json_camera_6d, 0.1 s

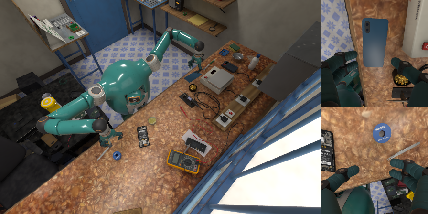R -299 218 979, 3 53 85, -90 38 -20, 56, tips 0 -38 136, 12 36 136, -12 36 137. L 294 -324 1331, 3 53 85, 60 67 -44, 64, tips 0 41 140, 12 -40 141, -12 -40 141. Base. Camera 1054, -4 -53 -85
{"right": {"position": [-0.299, 0.218, 0.979], "rotation": [0.432, 0.758, -0.488, -0.901, 0.383, -0.202], "gripper": 0.056, "thumb": [0.000, -0.038, 0.136], "index": [0.012, 0.036, 0.136], "middle": [-0.012, 0.036, 0.137]}, "left": {"position": [0.294, -0.324, 1.331], "rotation": [0.802, -0.520, 0.295, 0.597, 0.673, -0.436], "gripper": 0.064, "thumb": [0.000, 0.041, 0.140], "index": [0.012, -0.040, 0.141], "middle": [-0.012, -0.040, 0.141]}, "base": [0.000, 0.000, 0.000]}

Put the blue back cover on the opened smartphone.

{"right": {"position": [-0.299, 0.218, 0.978], "rotation": [0.431, 0.759, -0.488, -0.902, 0.381, -0.203], "gripper": 0.057, "thumb": [0.000, -0.037, 0.136], "index": [0.012, 0.035, 0.136], "middle": [-0.012, 0.036, 0.137]}, "left": {"position": [0.294, -0.322, 1.335], "rotation": [0.802, -0.520, 0.294, 0.597, 0.673, -0.436], "gripper": 0.065, "thumb": [0.000, 0.041, 0.140], "index": [0.012, -0.040, 0.141], "middle": [-0.012, -0.041, 0.141]}, "base": [0.000, 0.000, 0.000]}
